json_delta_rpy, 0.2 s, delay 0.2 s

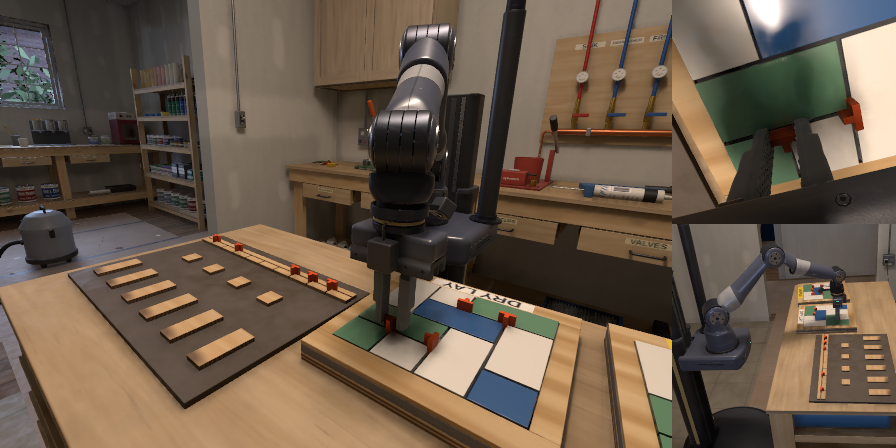R 612 228 54, 0 1 -100, -2 100 1, 21. Base. Camera 968 419 290, -75 -61 -27, -63 77 2

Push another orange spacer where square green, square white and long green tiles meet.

{"arm": {"position": {"x": 0.0, "y": 0.1, "z": -2.3}, "grip": 0.00}}
